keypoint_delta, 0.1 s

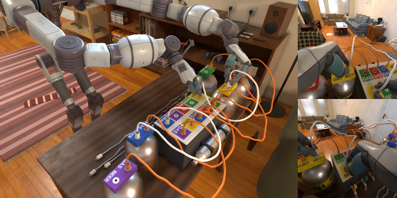R 230 573 768, 51 86 -6, 2 -8 -100, 0, tips 21 45 153, 24 73 155, 9 56 78. L 374 518 776, -35 84 -42, -76 2 65, 0, tips 15 -44 152, 25 -71 155, 9 -56 78. Base. Camera 781, -1 63 78, 100 1 0

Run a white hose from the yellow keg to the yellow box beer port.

R489483501500500499500500499t506536484i507463483m500500500 L508486507496497499496498499t513460482i508541477m500500501 B500500500
